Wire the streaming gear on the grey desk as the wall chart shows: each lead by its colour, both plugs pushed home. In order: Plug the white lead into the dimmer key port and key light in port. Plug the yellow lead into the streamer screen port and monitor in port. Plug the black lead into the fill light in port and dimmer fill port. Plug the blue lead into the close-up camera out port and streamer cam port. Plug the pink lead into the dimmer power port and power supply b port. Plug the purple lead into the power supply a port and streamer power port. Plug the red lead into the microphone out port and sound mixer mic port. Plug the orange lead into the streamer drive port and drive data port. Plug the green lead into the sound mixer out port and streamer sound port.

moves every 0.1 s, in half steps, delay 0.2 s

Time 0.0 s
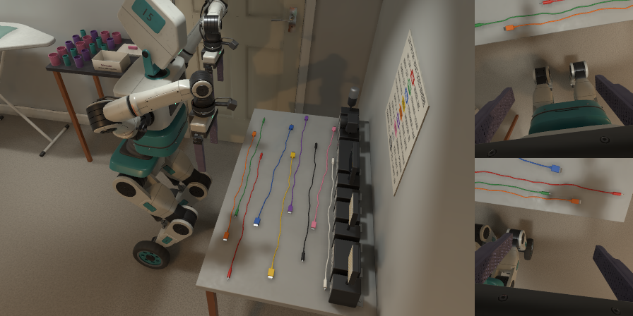C542 R471709482500600500477500403128e399663476 L474708582500600500477500403128e474655656

hold
R500494500 L500494500
R500480500e500482500 L500480500e500482500
R500464500e500464500 L500464500e500464500
R500456500e500456500 L500456500e500456500
R500456500e500458500 L500456500e500458500
R500462500e500460500 L500462500e500460500
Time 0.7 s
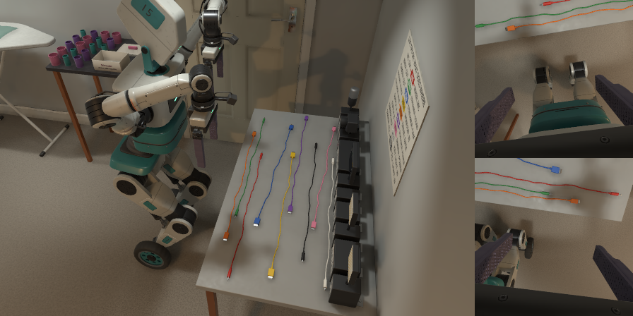C542 R471703482500600500477500403128e399659477 L474702582500600500477500403128e474651656

R500474500e498468498 L500474500e502468502
hold
hold
hold
hold
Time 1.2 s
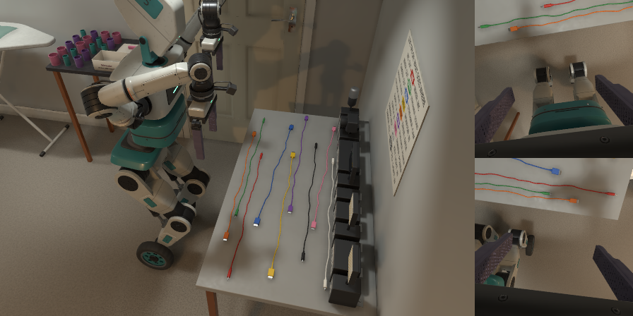C542 R471696482500600500477500403128e399650476 L474696582500600500477500403128e474642656

hold
R500500500 B500500498
B500500491
B500500479
R498500498 B500500466
B500500454
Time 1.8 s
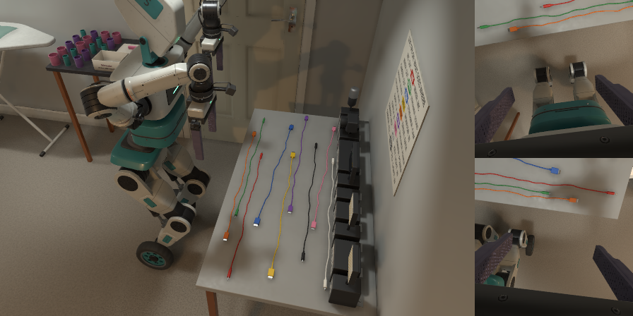C542 R470696482500600500475500403128e398650476 L474696581500600500475500403128e475643655

L498500498 B500500445
R498500500 B500500437
B500500431
R498500500 B500500427
B500500425
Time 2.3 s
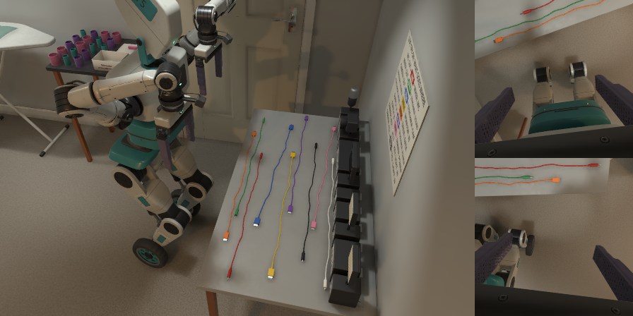C542 R448696470500600500458500409128e376650478 L470696567500600500458500409128e484643640

B500500426
B500500429
B500500433
B500500440
B500500448
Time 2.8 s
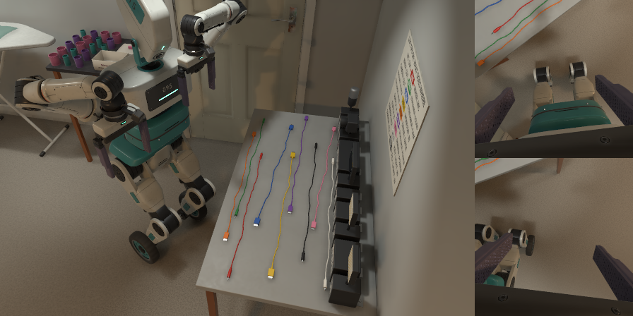C542 R411696462500600500434500425128e344650489 L459696548500600500434500425128e493643614

B500500459
R502500500 B500500470
L502500500 B500500482
B502500494
R504500500 B509500500
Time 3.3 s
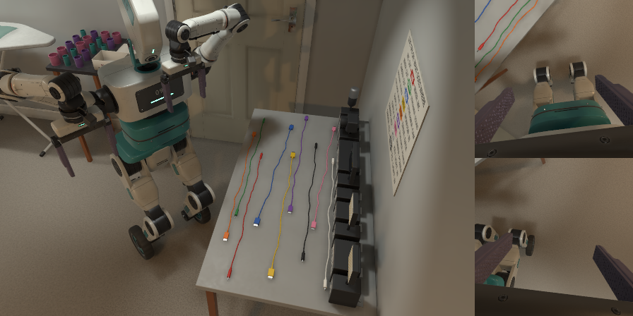C542 R386696462500600500422500438128e326650501 L450695538500600500422500438128e495643596

R504500498 B522500501
B536500500
L504502496 B547500499
B555500499
R500500500 B560500500
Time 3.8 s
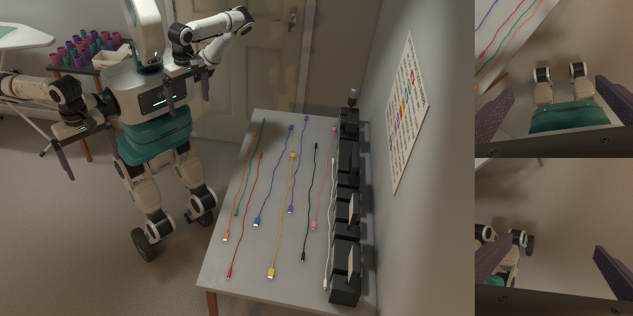C542 R391695455500600500421500439128e331650495 L454695531500600500421500439128e501643588

B560500500
B557500500
B551500500
L498500502 B541500499
B529500499
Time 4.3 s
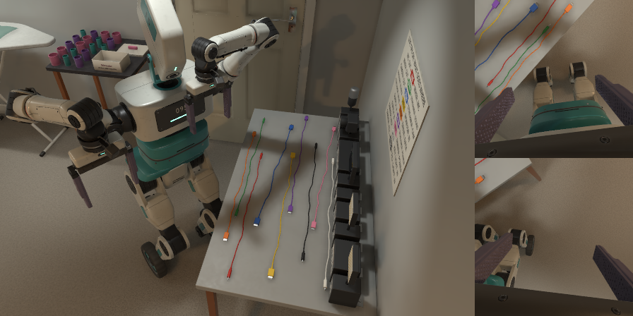C542 R410696429500600500421500439128e350650470 L475696505500600500421500439128e521643563

B516500500
B505500503
B499500511
B499500523
R502500500 B500500536
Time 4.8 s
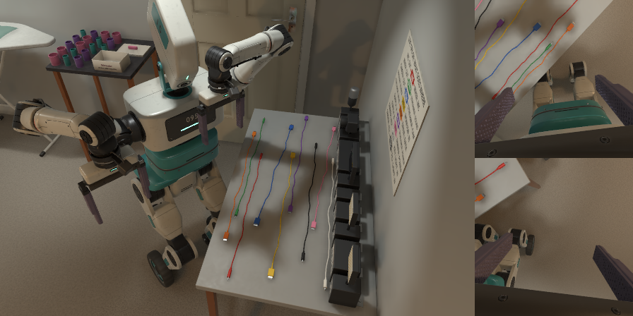C542 R419696418500600500421500439128e359650458 L483696494500600500421500439128e529643552

B501500547
R504500500 L502500500 B501500556
B500500564
B500500570
L500500502 B500500573
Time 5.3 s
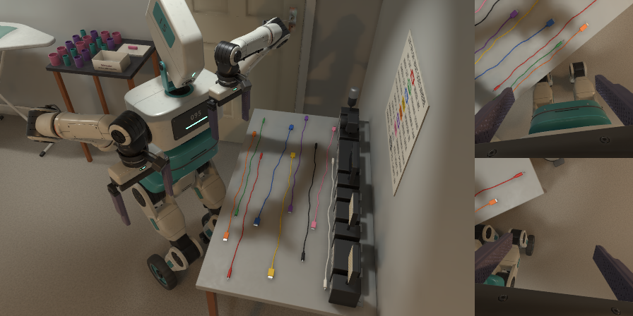C542 R439696418500600500431500428128e374650449 L491696503500600500431500428128e528643567

B500500574
B500500574
R500500500 B500500570
B500500564
B500500557
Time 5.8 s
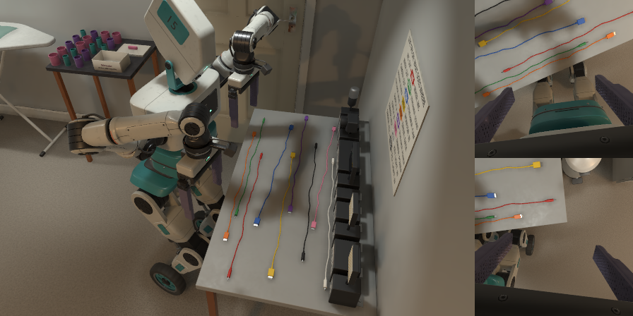C542 R476696425500600500454500411128e405650437 L502696521500600500454500411128e520643593

B500500548
B500500536
R498500498 B500500524
B500500512
R496500498 L500500498
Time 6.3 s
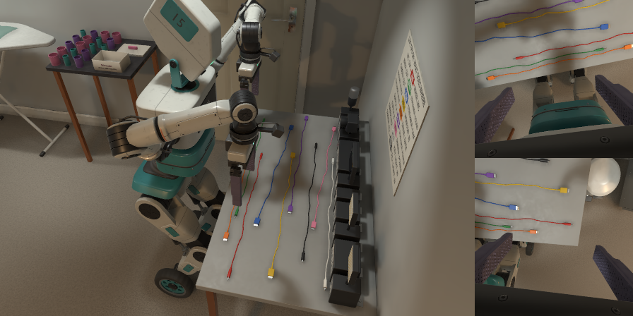C542 R501696437500600500473500404128e429650434 L507696536500600500473500404128e510643610

hold
hold
L500500500
hold
hold
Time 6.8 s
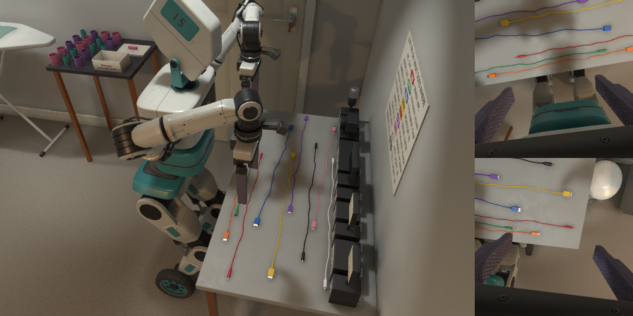C542 R502696438500600500475500403128e430650433 L507696537500600500475500403128e509643611

hold
R498500496500502500500
R493502489498506500500
R488502479498510498500
R483502470498514498500e478506496
R478506462498518498500e472506495
R472510455496524498500e467510493
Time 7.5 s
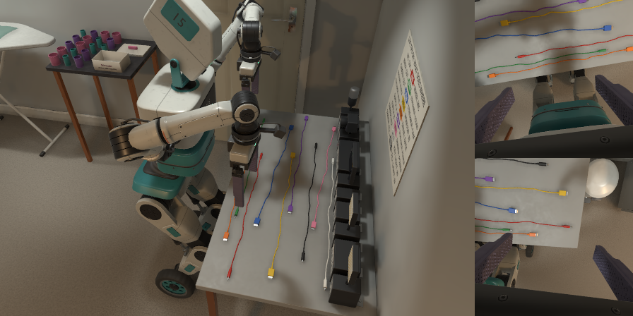C542 R501696435501600499469500405128e429651432 L507696537500600500475500403128e509643611

R465512448496528498500e461514490
R459516446498530498500e457520490
R455524443498532498500e455526488
R453532441498534498500e453532487
R451538443500536498500e453536485
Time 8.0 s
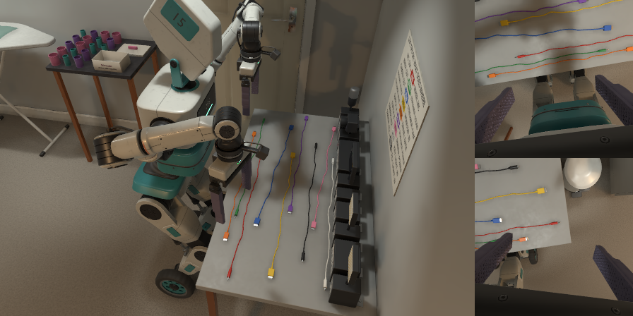C542 R491700421503600497446499416128e419654430 L507696537500600500475500403128e509643611

R451546447502536498500e455542484
R454554453502536498500e459546484
R460562460504534500500
R465568468504532500500
R474574477504530502500e478560482
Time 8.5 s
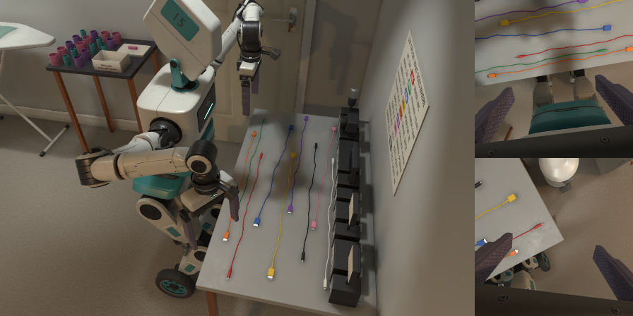C542 R478712407505600497421502439128e406666426 L507696537500600500475500403128e509643611

R485578487506528503500e488566479
R495580493506524503500e498564480
R506576503504520502500e504560482
R517572512502516502500e514558481
R526568519500514504500e520554482
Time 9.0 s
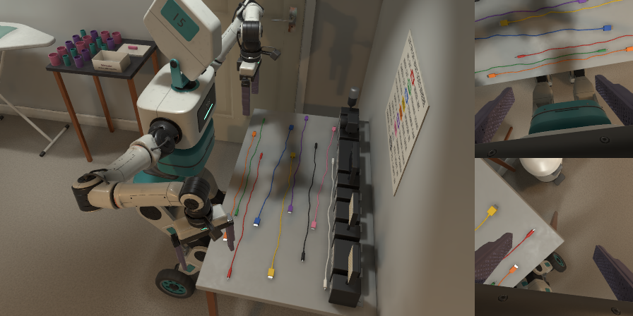C542 R473734402504600501408504462128e400683421 L507696537500600500475500403128e509643611

R534562521498510504500e528548483
R540554524496508502500e536544483
R544542526494506501500e538536484
R545534528492504499500e541528488
R547528529490502499500e541522490
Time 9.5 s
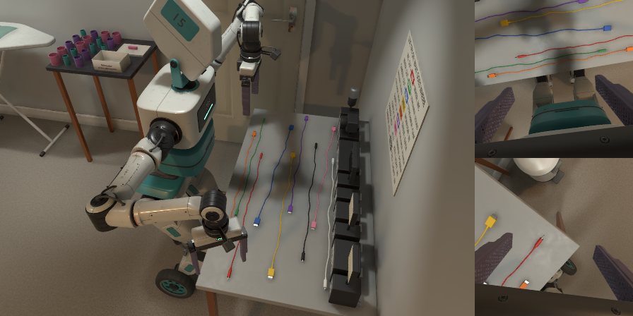C542 R482751408502600500404501473128e407697416 L507696537500600500475500403128e509643611

R546522527488500499500e543518492
R546512523486500497500e541506494 Le502498500
R542506520486500497500e539500494
R544500518484500494500e539494496 Le500502500
R537500516484498494500e534494499
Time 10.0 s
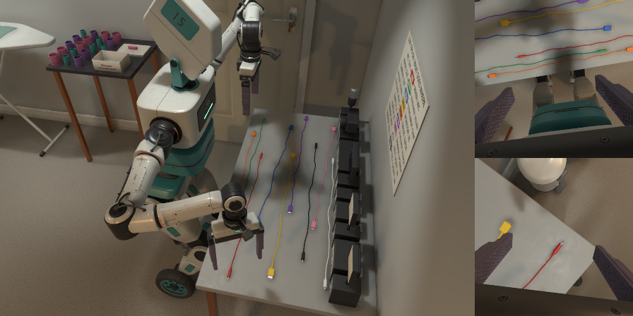C542 R494757414502599489403499474128e418703413 L507696537500600500475500403128e509642611

R529496511486498495500e528492499 Le500502500
R525496510488500497500e524492500
R521494508490500497500e520488502
R516496506492500497500
R512496503494500497500
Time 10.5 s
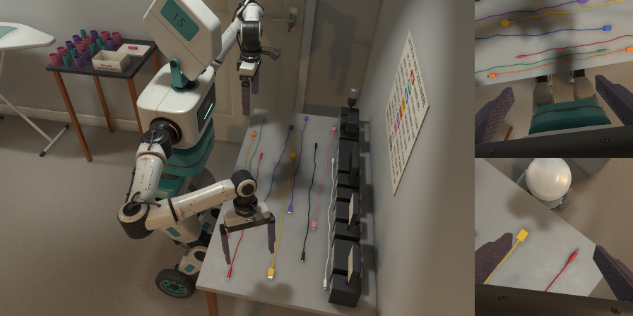C542 R504756418506597476404499474128e428701413 L507696537500600500475500403128e509643611

R508498503496500498500
R504498500
hold
hold
R522506496500506500487 L518514506500490498495
R547512492500512500465 L535530511500480496486
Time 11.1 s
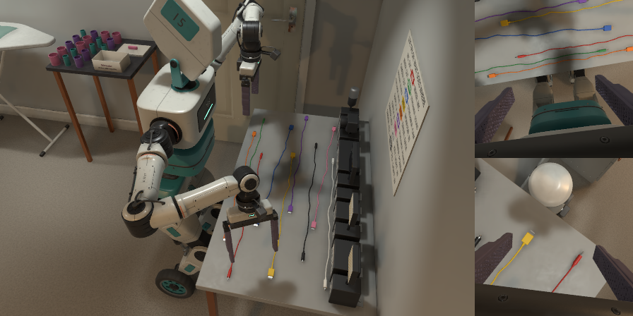C542 R506755419508596472404500474128e431700413 L507696537500600500475500403128e509643611

R567520490500518502500 L551544515498474496500
R578522487500524500460e585492514 L559552518499470494480e510512523
R584524488500526498460 L565554518499466494500e508512519
R588524486498524498460 L565552518501464494492e511512515
R588524486498524500460 L564554520501466494500
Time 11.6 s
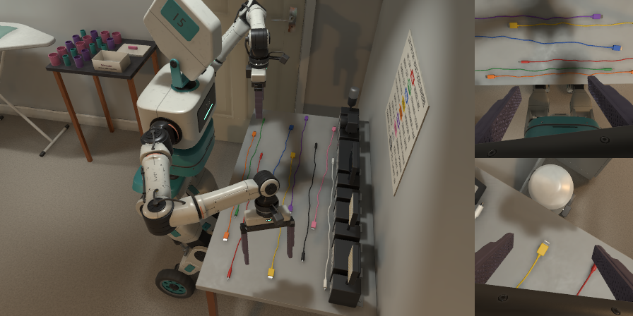C542 R519759417503596472401499487113e446699414 L517705540504600500493500400105e511645615

R588524486498524498460 L564554520501466492491
R582530488498522498477 L564554520501466492500
R574538487498520498490 L563554518503466492491
R553548489498516498500 L563556518503466494500e513512491
R533556493500510498500 L563554518503466494491
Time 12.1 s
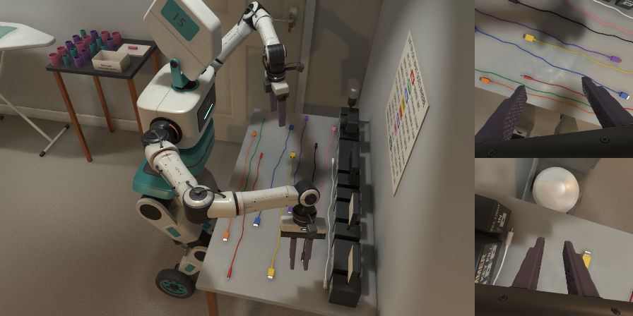C542 R543766413496596471401499511030e471700425 L535720546509600503527500404088e515650618

R516552498 L563552518503466492500
R506542499498500498500 L565554518503466492491
R502524498 L564554520503466494500
L563554518505466494491
R500500500 L563554518505466494500
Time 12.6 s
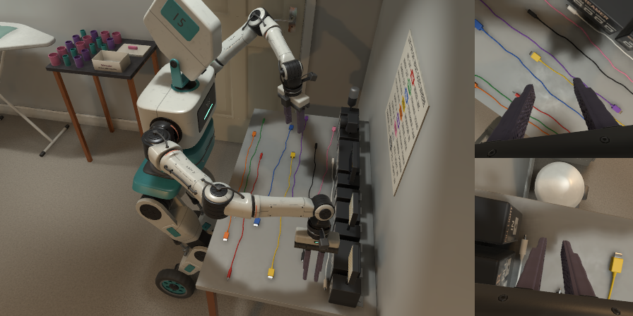C542 R551779411494596472402499519023e480706432 L553735551513599509557500418061e520654614

L565554518505466494491
L564554520505466494500e530548477
L562554520505466494492e532558479
L565556518507466495500e527558472
L565556518507466495491e527566468
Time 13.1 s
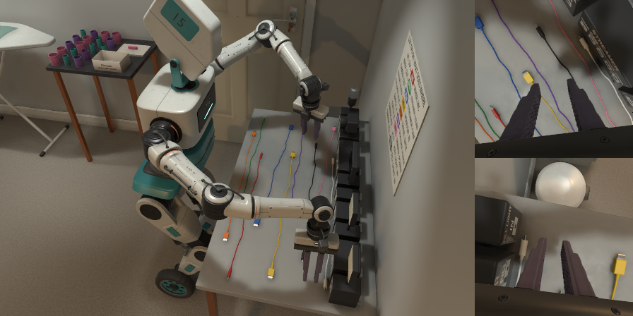C542 R551780411494596471402500519023e480707432 L571750556512598518581501441043e527665607

L561558518507466495500e523568466
L554562519504468496500
L535566513504478496500
L515568508502488496500e511556489
L501560506500494498500
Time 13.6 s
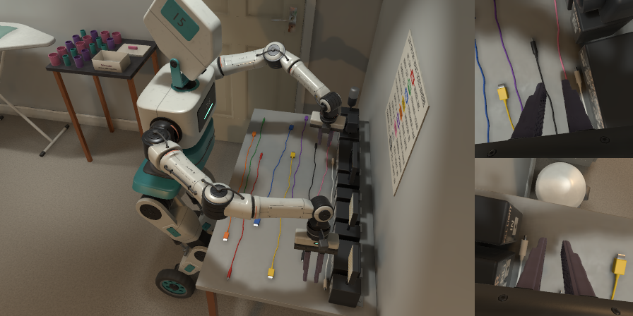C542 R551780411494596471402500519023e480707432 L587766561507596527596501471026e534683598

L495548506500498500497
L496526502
hold
hold
hold
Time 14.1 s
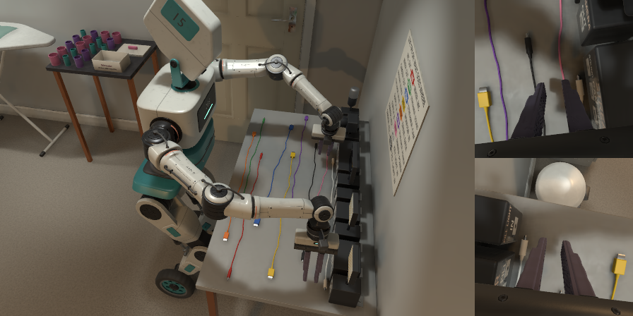C542 R551780411494596471402500519023e480707432 L588781563506596529597501477026e536693596

hold
hold
R508500503505500494497 L504498496495500493500
R516498504507502487496 L511498493487500489497
R520496504508502483500 L515498493485500487500
R522496504508502481500 L515496491483500486500
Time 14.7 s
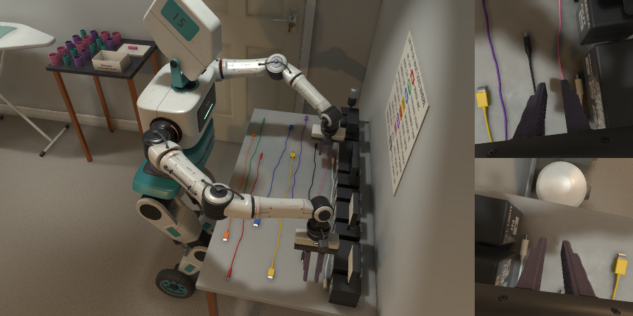C542 R552780412496596472402501519023e480707432 L589780562508596527597498477023e536692598

R522498504510502479497 L515496491483502486500
R522498504510500479496 L517498492483502486496
R524498504510500481500 L517500490483502486500
R524504504508500483500 L517504492485502489500
R522520502505500488500 L519520494491502491500
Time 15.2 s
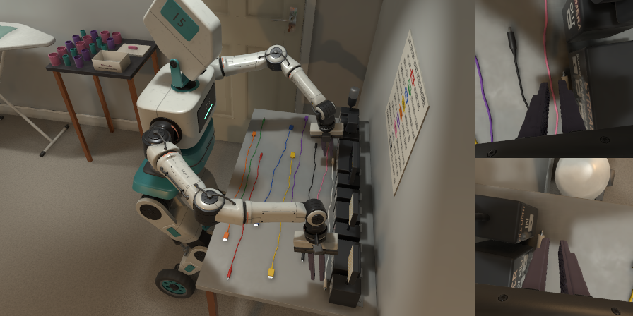C542 R558780413513597480404518521015e474707427 L593780560521597512596482477016e536688608

R520534498503500494500 L519534494494502495500
R512536497 L512536497
R502528500 L504528498
R500514500 L502516500
R498508500 L500508502
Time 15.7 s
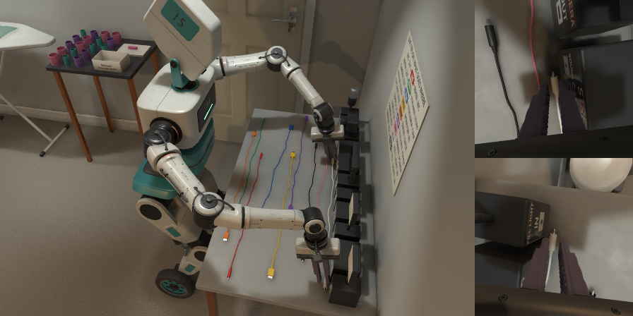C542 R563785413522596484406525522015e474711427 L597785558527596504594474478015e536692611

R490502501 L487504505
R482500504 L475500508
R477500506 L475484508504498502500
R479496506 L487466505506498505503
R484482502500500502500 L494470501509500509500
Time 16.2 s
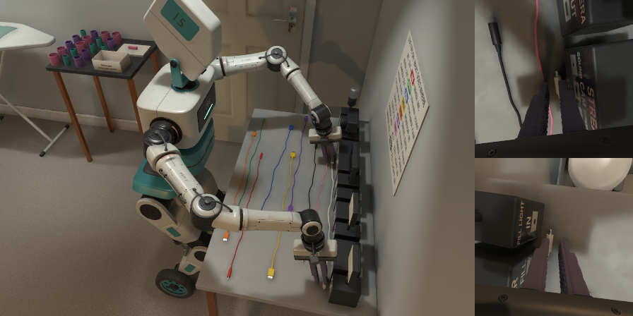C542 R561787413522596484406526522015e471712426 L595787559528596504594474478016e536692613

R490466501497500506503 L500480504515502513504
R496470498495500512500 L502488504517502514500
R500482496494500518504 L502488502517500514506
R502488496492500519500 L504486502517500514500
R502486496490498519500 L504488504517502514500
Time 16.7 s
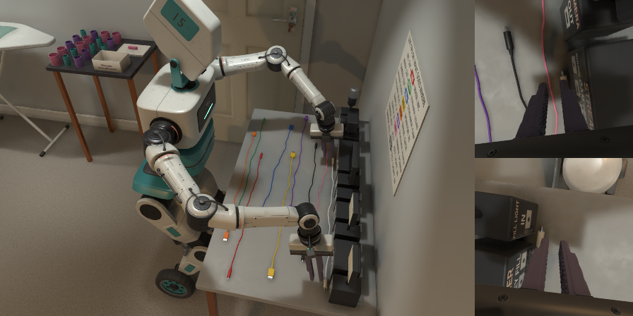C542 R557782414518597482405522522018e470709425 L593781560520597514596484475020e536690607

R503488494490498521500 L502490504515502511500
R503488494490498519504 L500492502511502507500
R502490496492498515500 L502494500
R500492498493498513500 L502498500502500500500
R500494500 L500500500
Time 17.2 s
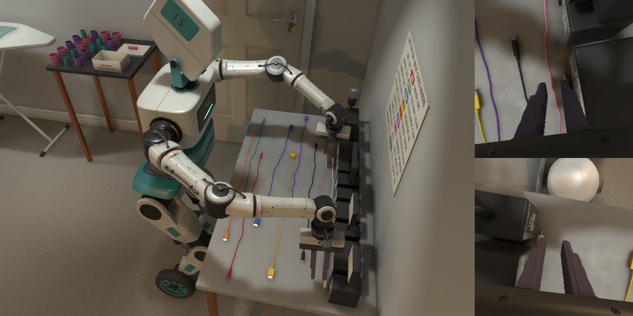C542 R558779413500597475402505519023e483707434 L594778561509596527596499473022e536694594

hold
hold
hold
R504502500503502494497 L504502500494498495500
R506504501507502487496 L504504498489498491497
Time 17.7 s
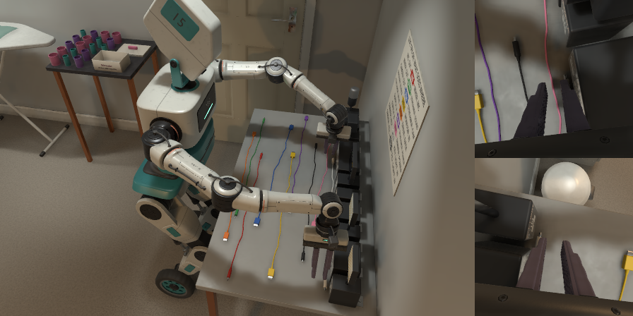C542 R558777412495596472402500518023e487706438 L594777561509596528596499473022e535694593

R506504503508502483500 L502502496485498489500
R506504503510502481500 L503504494483498488500
R508504503510502481500 L505504494483498486500
R508504501510502481496 L505504494483500486497
R508506501508500481500 L504508496483500488500
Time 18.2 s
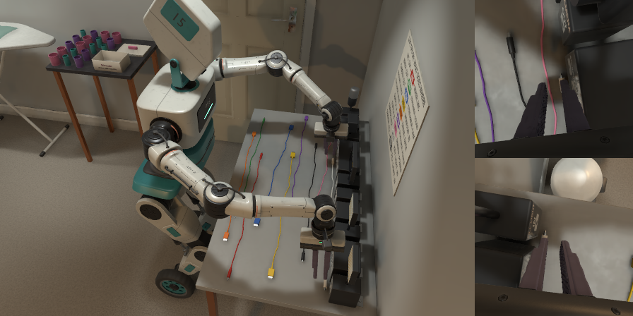C542 R559778413506597477403511520019e480707432 L595778560516597518596489475019e536691602

R510510501508500481500 L506512497485500489500e497492534
R514524499505500486500 L511524495491500491500e501506512
R514538497 L515536495e502520496
R510538499 L510538497498500500500e503520492
R502528498 L504528498
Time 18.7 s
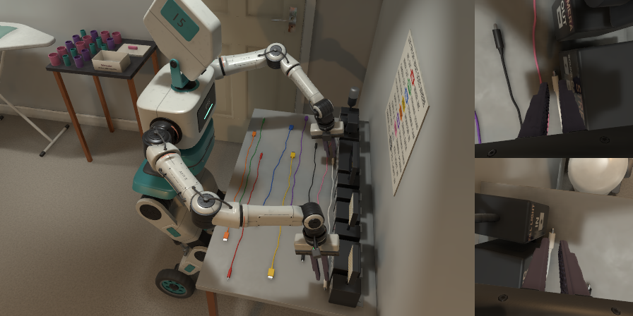C542 R562781413522596483406525522015e472709426 L596781559527596505594474478016e536689611

R500514498 L502518500
R500508500
R492502503 L492504503
R482502504 L483504504
R477502506 L477502506
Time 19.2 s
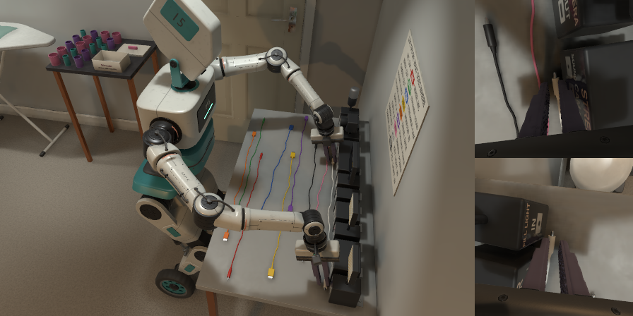C542 R563787412522596484406526522015e474712427 L597787559527596504594474478015e536692610

R479498506 L477500506
R484480502500500502500 L483482504502500502500
R490464501499502506503 L490466503506498505503
R496470500497502512500 L498468502509498509500
R500482496492502517504 L502482500515498513504
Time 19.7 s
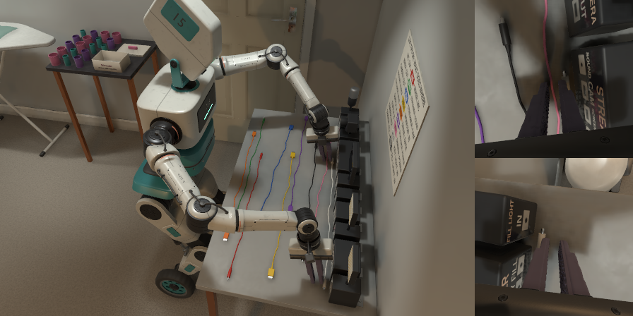C542 R558786414522596483406525522015e469711424 L593786560527596505594474478016e536689613

R502488496492502519500 L504488500517498516500
R502488496492502519500 L504488500517498514500
R500488496490502521500 L504486502517498514500
R501488494490502519504 L504488500515498513504
R502488496492500515500 L504490500513500511500
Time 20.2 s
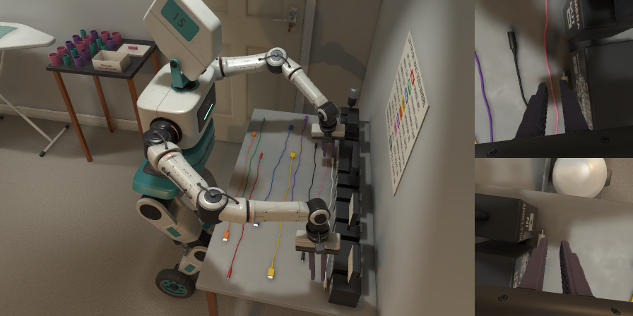C542 R558780413507597478403512523019e478708430 L593780560516597518597488477020e536690603

R502490496495500514500 L502490500511500509500
L502494500508500505500
R500498500498500502500 L502500500
hold
hold
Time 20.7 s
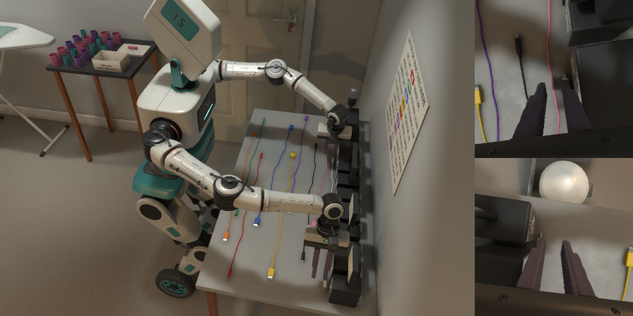C542 R558777412493596472403500523023e488706440 L594777560506596528597500477024e535695590

R504504500503500494497 L504502500495500493497
R506504501505500486496 L504504498489500489496
R506504503508500483500 L502504496485500489500
R506504503508498481500 L502504496483502486500
R506504503510498481497 L504504496481502486500
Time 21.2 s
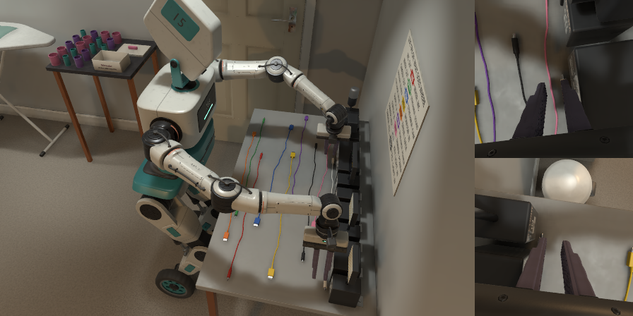C542 R559778412498596473403504523023e485707437 L594778560511596525597495477024e536693595

R508504503510498479496 L504504496483502486496
R510506503508498479500 L504506496483502486500
R510512501508498483500 L506512497485502489500
R512524499505498488500 L510526497489502493500
R514536497503498494500 L515538495
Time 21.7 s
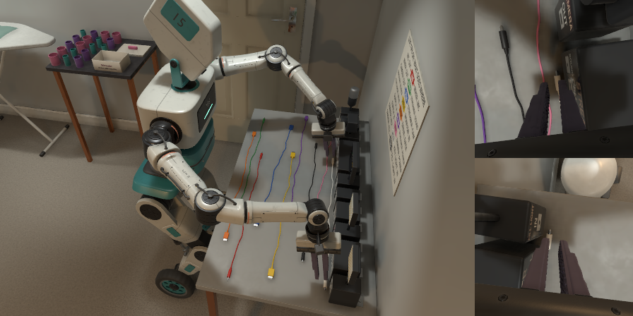C542 R561779413517597481405521523015e474708427 L595779559524597509595479478016e536688609

R510538499 L510536497498500498500
R504528500 L504528498
R500514500 L502518500
R500506500 L500508502
R490502501 L488506503
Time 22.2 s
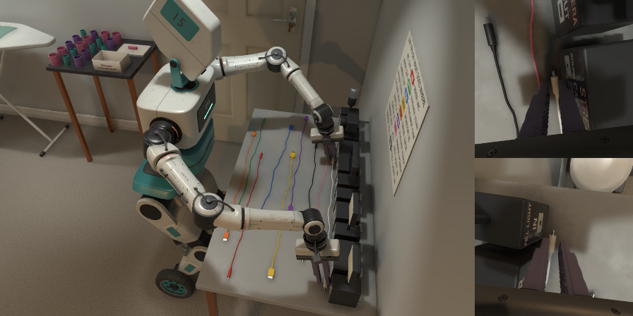C542 R563787412523596483406526522015e474712427 L597787559528596504594474478015e536692611

R482502504 L475502506502500502500
R477502506 L473486507504500504500e499494514
R480498504 L485470507506500505503
R482482502500500504500 L496468504509498509500
R488466501497500506503 L500478502515498513504
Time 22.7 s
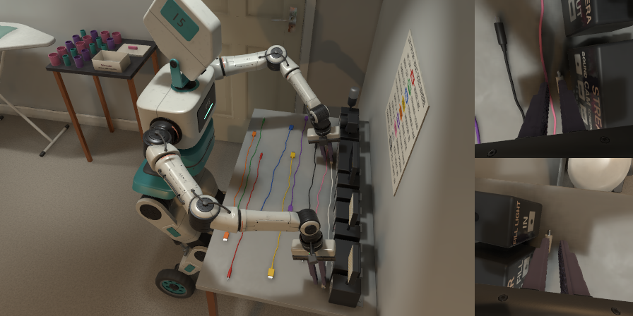C542 R560787413523596483406526522015e470712425 L594786560527596505594474478016e536691613

R496470498495502512500 L502486504517498514500
R500482496494504518504 L502488504517498514500
R502486496492502519500 L502488504515498513500
R502488496492502519503 L502486502515498513504
R502486496492502519500 L502488502515500511500
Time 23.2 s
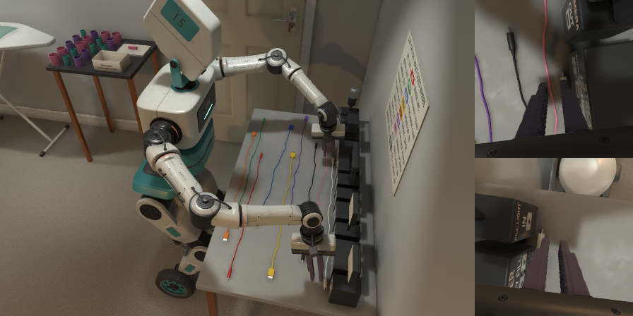C542 R557781413514597480404519523018e473709426 L593780561516597517597488477020e536692604

R500488496490500519500 L502492502511500509500
R502488496490500517500 L502494502508500505500
R502490498493500513500
hold
hold
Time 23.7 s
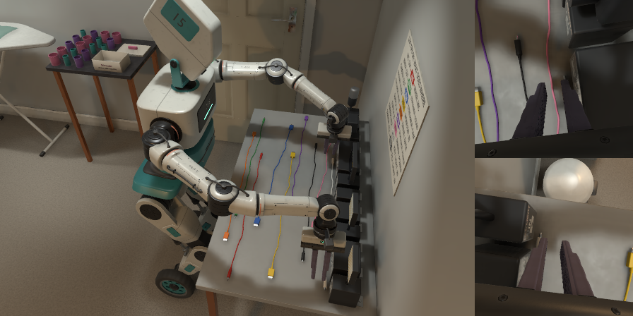C542 R558778412496596473403503523021e485707437 L594777561507596528597500477024e535696592

R500500498 L500500500
R500500498500500502500
R500500500
R500500502500500500500
hold
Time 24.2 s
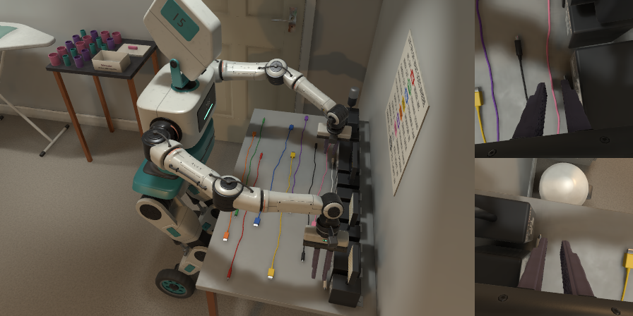C542 R558777412493596471403500523021e488707440 L594777561507596529597500477024e535696592

hold
R504502500503500492500 L502502500494500495497
R506502501506500484497 L504504498487500491496
R506502503508500483500 L503504494485500489500
R508504505510500481500 L503504494483500486500
